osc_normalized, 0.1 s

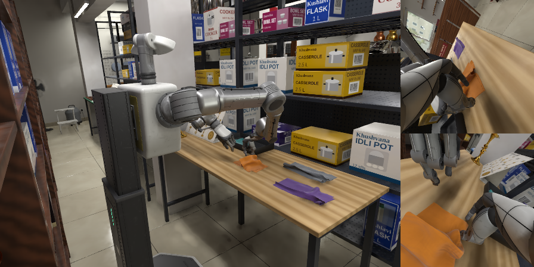R 653 45 28, 0 2 -100, 4 100 2, 17, tips 15 27 134, 16 74 135, 7 47 80, -11 43 71. L 538 83 88, 43 0 -91, 0 100 0, 20, tips 14 -25 134, 17 -76 135, 7 -47 80, -11 -43 71. Base. Camera -340 -1016 597, 51 82 -28, 84 -54 -6

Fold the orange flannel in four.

[0.003, -0.006, -0.019, -0.020, 0.005, 0.000, 0.66, 0.000, 0.000, 0.000, 0.000, 0.000, 0.000, 0.000, 0.000, 0.000, 0.000, 0.000, 0.000, 0.000, 0.000, 0.000, 0.000, 0.000, 0.000, 0.61, 0.000, 0.000, 0.000, 0.000, 0.000, 0.000, 0.000, 0.000, 0.000, 0.000, 0.000, 0.000, 0.000, 0.000, 0.000]
